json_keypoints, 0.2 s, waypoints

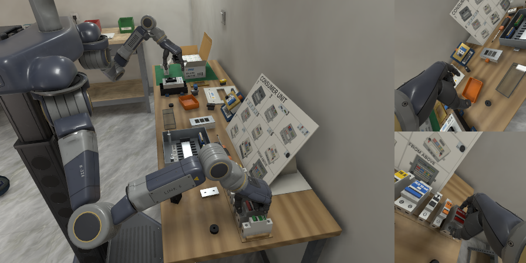R 534 -380 70, 1 0 -100, 100 -1 1, 39, tips 15 10 124, 15 84 125, 6 44 74, -10 41 66, -21 39 60. L 403 396 226, 0 0 -100, -90 43 0, 49, tips 15 -3 124, 15 -91 126, 6 -44 74, -10 -40 66, -21 -39 60. Base. Camera 315 -818 656, 13 82 -56, 98 -18 -4
{"right": {"points": [532.9, -380.3, 190.1, 504.0, -379.7, 69.9, 563.2, -380.6, 70.2], "thumb": [15.2, 9.8, 124.4], "index": [15.1, 84.1, 125.2], "middle": [6.1, 43.8, 74.4], "ring": [-9.7, 40.6, 66.3], "little": [-20.9, 39.0, 59.7]}, "left": {"points": [402.2, 396.4, 346.1, 371.5, 411.0, 226.0, 433.8, 381.5, 226.3], "thumb": [15.0, -3.2, 124.3], "index": [15.2, -90.8, 125.6], "middle": [6.3, -43.6, 74.2], "ring": [-9.6, -40.5, 66.3], "little": [-21.3, -38.6, 59.9]}, "base": [0.0, 0.0, 0.000]}

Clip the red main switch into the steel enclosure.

{"right": {"points": [533.1, -380.1, 188.8, 507.4, -379.8, 68.8, 559.4, -380.5, 68.9], "thumb": [15.3, 15.3, 124.4], "index": [15.1, 79.1, 125.2], "middle": [6.1, 43.8, 73.7], "ring": [-9.7, 40.8, 65.8], "little": [-20.6, 38.9, 59.6]}, "left": {"points": [402.5, 396.1, 346.0, 372.1, 410.6, 225.9, 433.9, 381.3, 226.2], "thumb": [15.1, -3.3, 124.3], "index": [15.3, -91.0, 125.6], "middle": [6.3, -43.6, 74.3], "ring": [-9.6, -40.5, 66.4], "little": [-20.9, -39.1, 59.5]}, "base": [-0.1, 0.1, 0.000]}
